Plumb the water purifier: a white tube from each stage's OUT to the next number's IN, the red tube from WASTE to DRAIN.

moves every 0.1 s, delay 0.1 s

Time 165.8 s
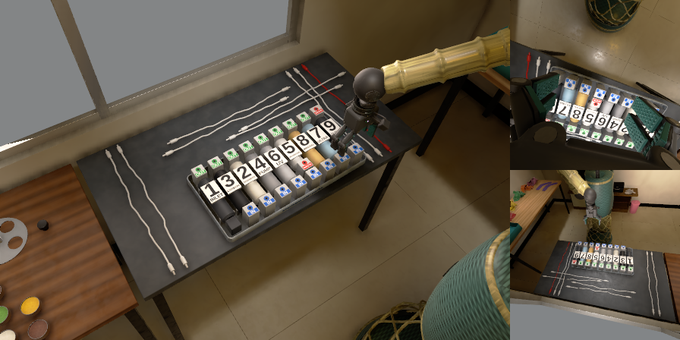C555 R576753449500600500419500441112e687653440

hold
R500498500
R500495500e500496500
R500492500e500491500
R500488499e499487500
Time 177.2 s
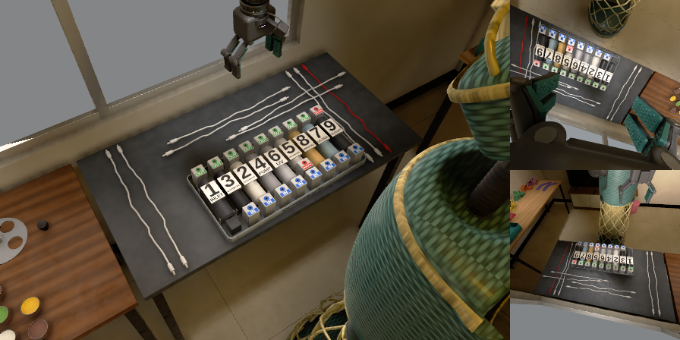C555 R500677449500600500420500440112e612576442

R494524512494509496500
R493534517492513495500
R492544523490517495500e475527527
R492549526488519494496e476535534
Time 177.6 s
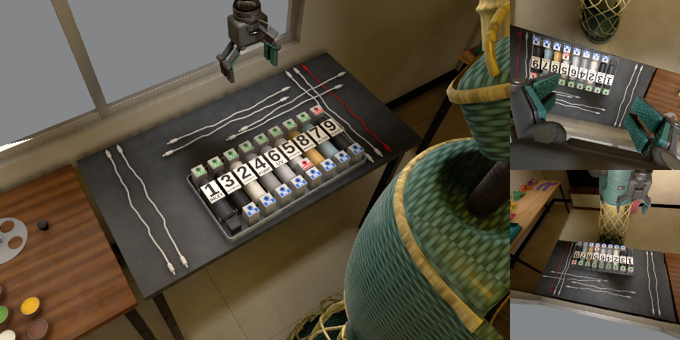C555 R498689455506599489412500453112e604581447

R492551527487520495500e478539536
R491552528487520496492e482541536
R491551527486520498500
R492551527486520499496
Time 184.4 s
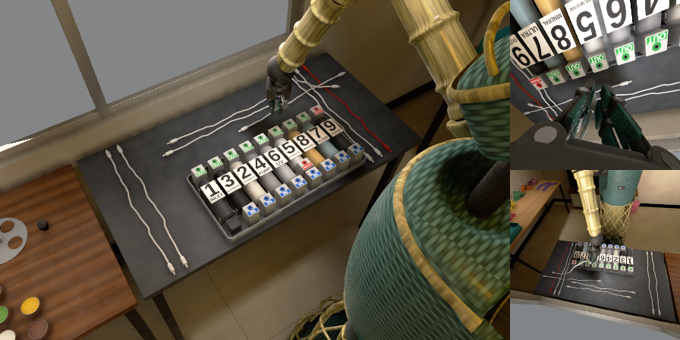C555 R524779509501596527400500505012e566616462

R498510490504497500500e463505471
R499511491504497500500e460508467
R499511491504497500500e461510466
R500512490504497500500e470512475
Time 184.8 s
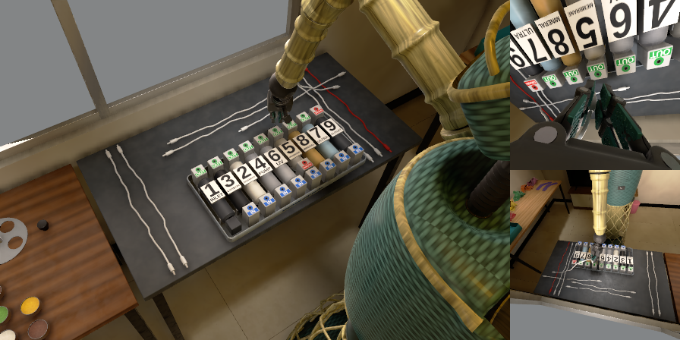C555 R524784504499594534400500498012e549618449

R500518492e494514505
R500523496e515516530
R501518501e520512532
R501509501e515507522
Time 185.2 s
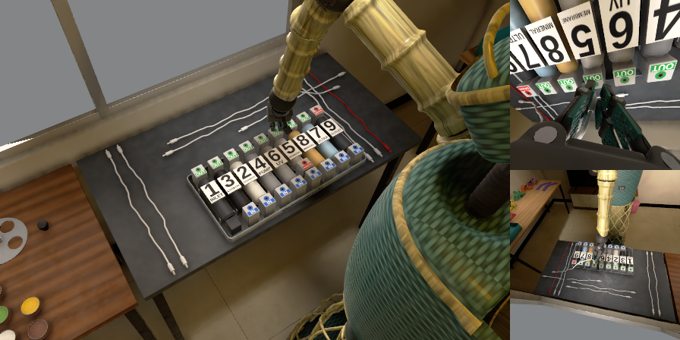C555 R523792501499593538400500496012e545624449

R499502499501500500500
hold
hold
hold
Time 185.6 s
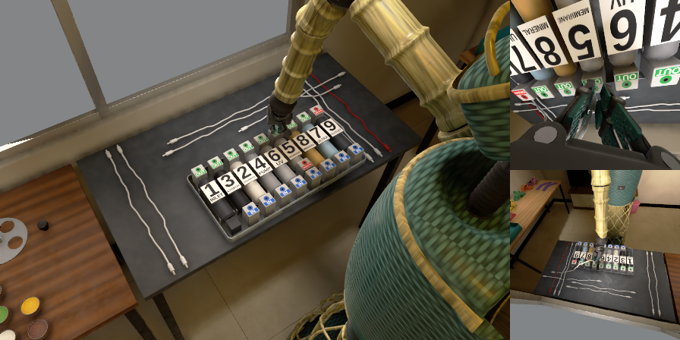C555 R523794501499592538400500496012e549626455

hold
hold
hold
hold
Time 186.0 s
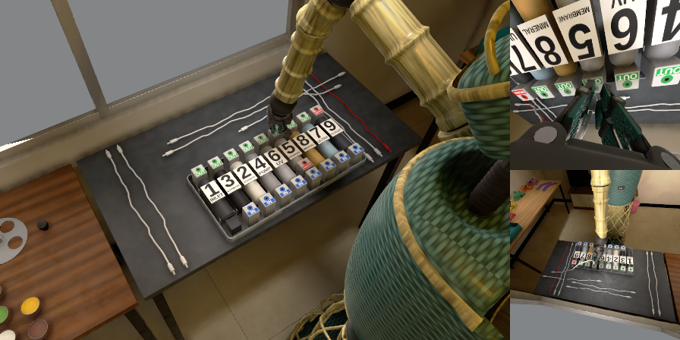C555 R524794502499593538400500496012e549626455

hold
hold
hold
hold
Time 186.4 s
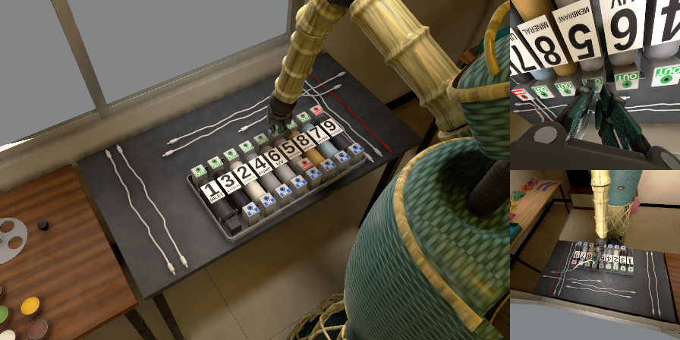C555 R524794502499593538400500496012e549626455

R500502500
R501505500
R501506501
R500505501
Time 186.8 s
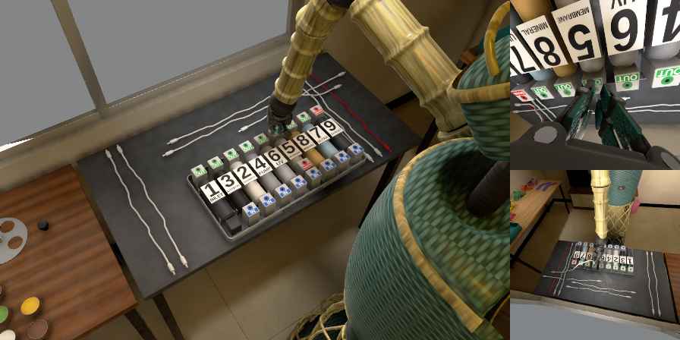C555 R524795501499593538400500496012e549627455

R499504500
R499505499
R500505499
R501506500
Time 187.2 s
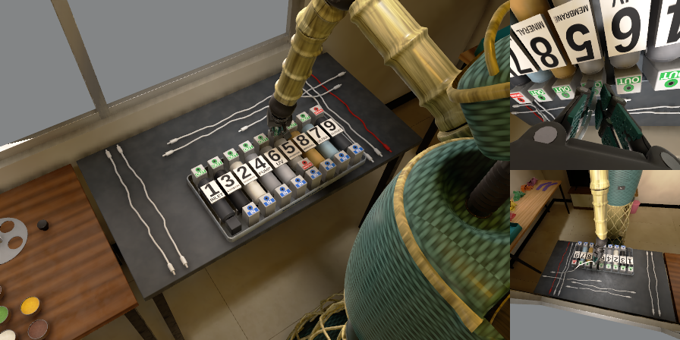C555 R524798502499592538400500496012e549629457

R500506500499500501500
R500506500498500500500
R500507500
R500507499
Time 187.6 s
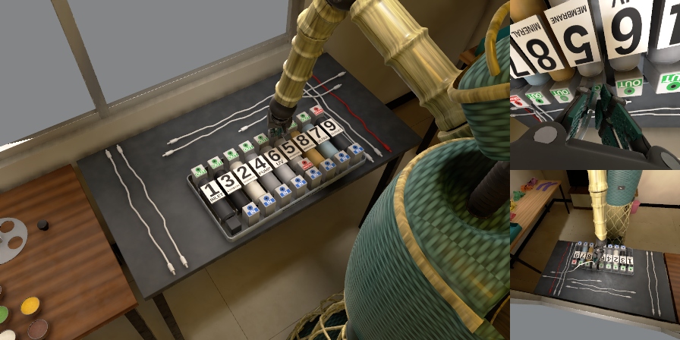C555 R524800502498593537400500496012e550631459

R500509499498500500500
R501509499
R501510499
R501510499497500500500
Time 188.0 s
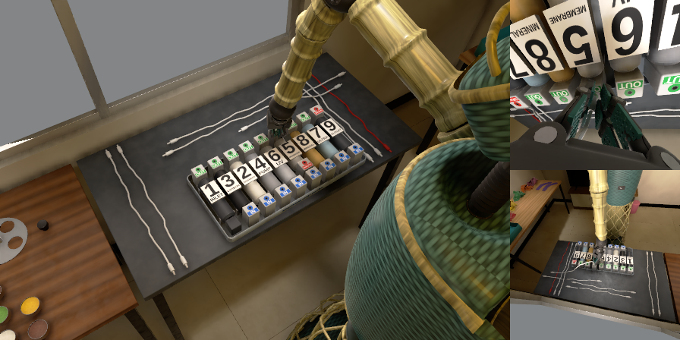C555 R524800502498593537400500496012e549632459

R501510499
R501510499
R501512498
R501513499e496509501
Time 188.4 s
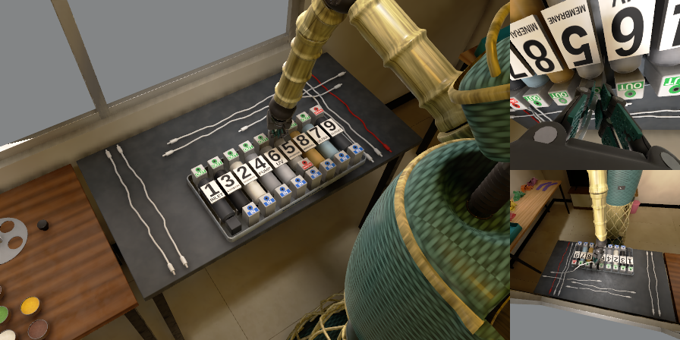C555 R524801502498593537400500496012e550633459

R501515499
R501516499
R501517499
R501519499
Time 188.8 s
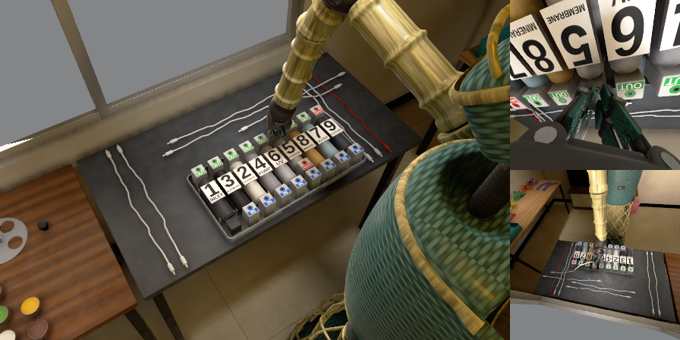C555 R524801502498592538400500496012e550633460

R499502502500500500500
hold
hold
hold
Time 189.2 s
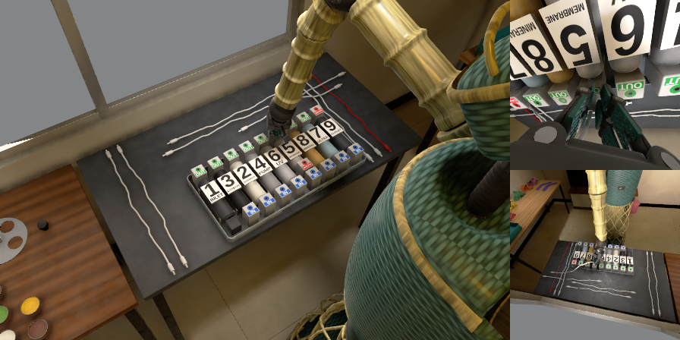C555 R524801502499592539400500496012e550632460

hold
hold
hold
R499500501
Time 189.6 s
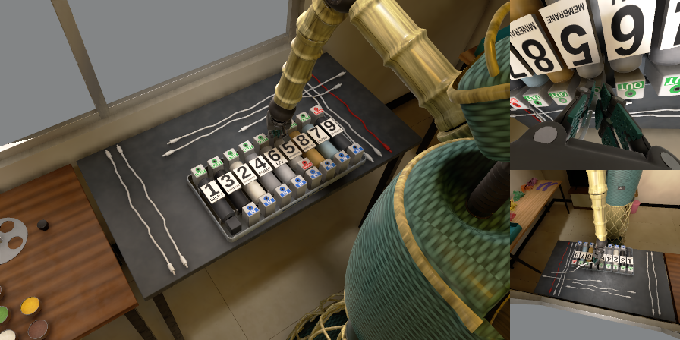C555 R524801502498592539400500496012e550633460

R499499501
hold
hold
R500500500
hold
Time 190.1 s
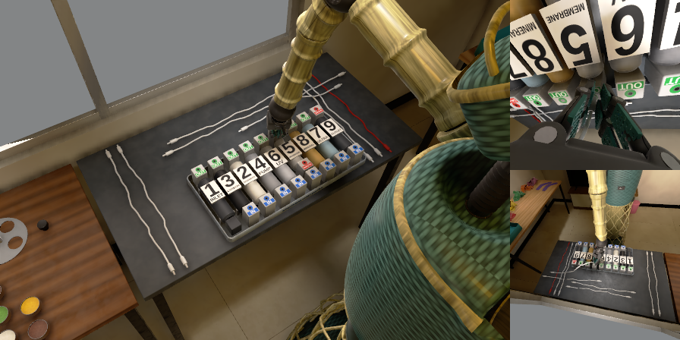C555 R524801502498592538400500496012e550633460

hold
hold
R500500500500500500514
hold
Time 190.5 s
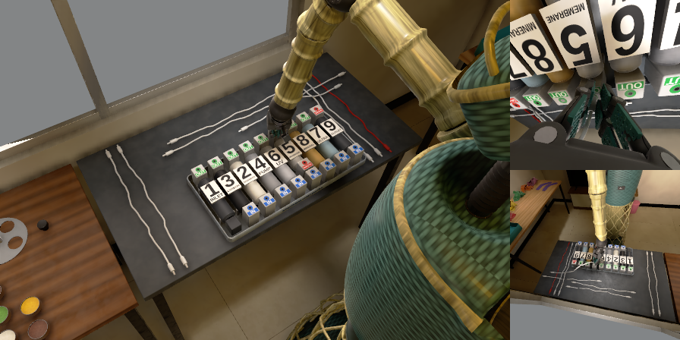C555 R524801502498592538400500496012e551633460

hold
hold
R500498499
R499495498
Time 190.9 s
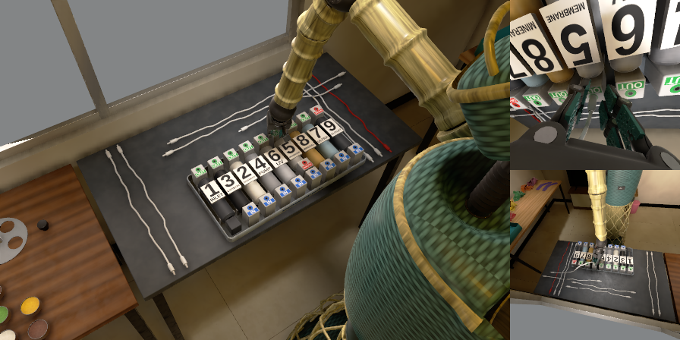C555 R524801502498592538400500496026e551633460

R499490496
R500484491
R503479487499500500503
R509478485497500499500e501476484
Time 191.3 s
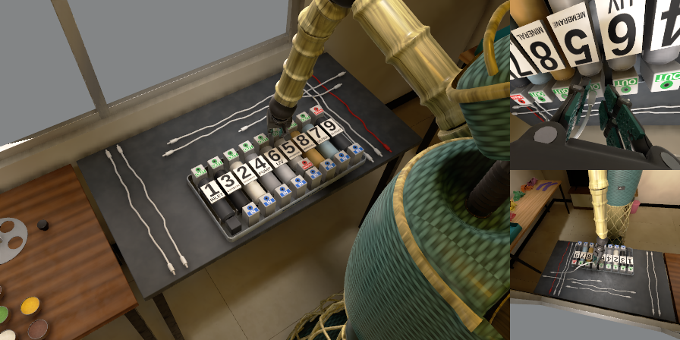C555 R524796499498592538400500496027e551628458

R516480489495499499500e500477483
R521487496493499499500e500483487
R523493503491499499500e507489498
R523496506491499499500e528493519
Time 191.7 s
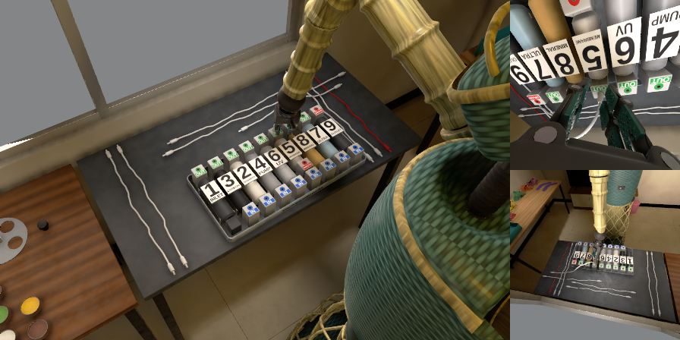C555 R531789495499595530400500495029e552619453

R522498508492498500500e551497540
R521500508492498499500e564502550
R520500510493498499500e564507546
R519500509493498499500e559509538
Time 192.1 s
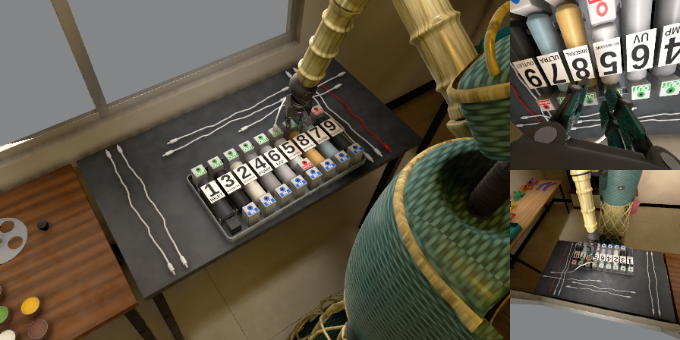C555 R540788499499598518400500493029e571617466

R518500508493497499500e554511532
R519500509492497499503e552512528
R524501514490496499500e558517529
R530502519488493498500e563522529
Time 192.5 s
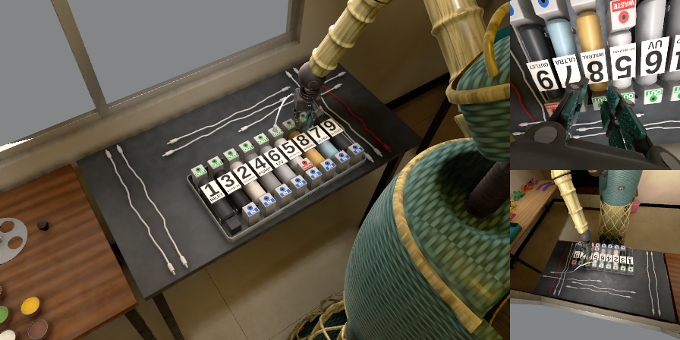C555 R548788503500600507401500488032e595622480

R533502520487492498500e559524524
R534502523486489496500e557529522
R535501528484486495500e554538521
R537503533482483494505e542542518
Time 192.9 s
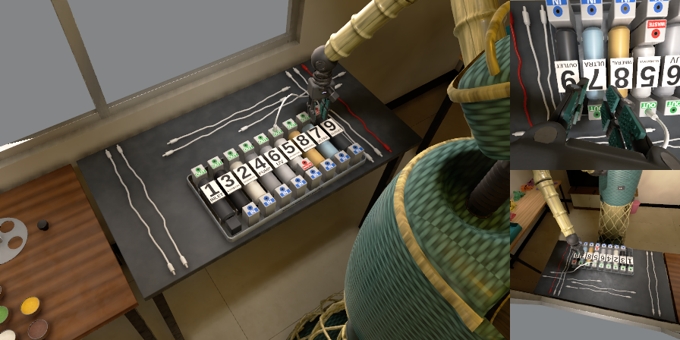C555 R563789512505599486403501474032e621632490

R536504538481479492500e519543515
R532504542482475490503e495541513
R526504543484473488500e476539510
R520504542486472487504
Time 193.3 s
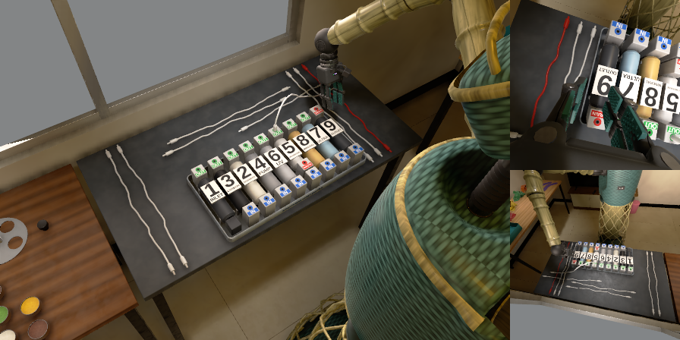C555 R579790529524590463417499444040e632650497

R515504541489471486500
R511503541491470486500
R508504540493469486503
R505504538495469486506
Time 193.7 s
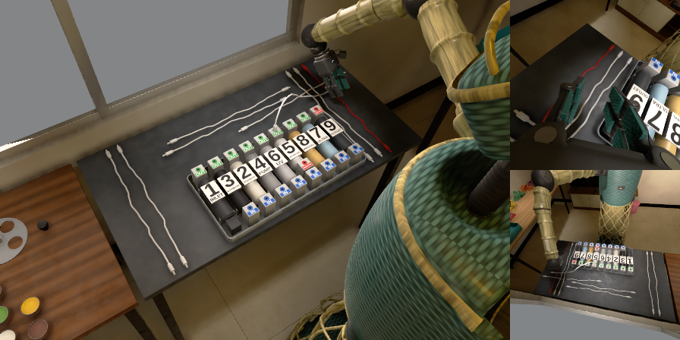C555 R586792547555576465447499415046e614666499

R502503537497468485500e458525493
R500503537499467485503e463521492
R500504536500467486500e465513490
R499503534502467487504e467505490
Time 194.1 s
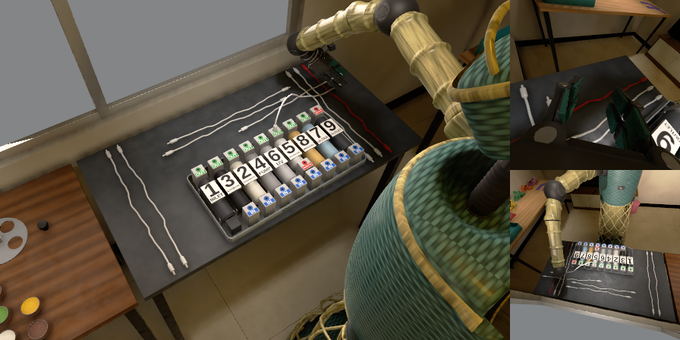C555 R589794564579560491490499400053e597677497

R497502533503467487500e473501490
R496503530504468489500e478499492
R497507526505471491500e482499493
R497511521505475493503e485502494
